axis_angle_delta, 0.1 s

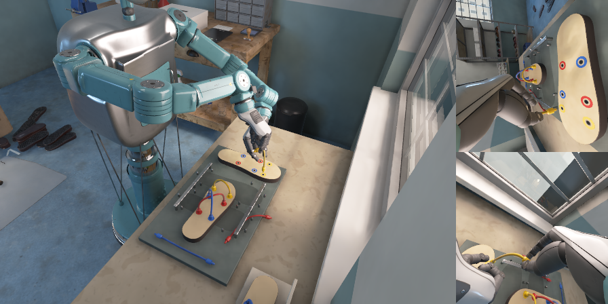R 574 -37 201, 0 0 -100, 94 -35 0, 1, tips 17 36 125, 17 58 127, 7 45 63. L 569 22 120, 61 -33 -72, 50 87 2, 9, tips 15 -30 125, 16 -64 126, 7 -44 75. Base. Camera 806 -745 817, -33 68 -65, 89 46 3

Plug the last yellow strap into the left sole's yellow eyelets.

right position: 0.0 0.0 0.0; gripper: 0.0; thumb: 0.2 1.0 -0.3; index: 0.1 -0.9 -0.4; middle: 0.0 0.0 0.0
left position: 1.4 -0.8 -1.7; rotation: 0.26 -0.96 0.06 1.2; gripper: 0.9; thumb: 0.0 0.1 0.0; index: 0.0 0.0 0.0; middle: 0.0 0.0 0.0
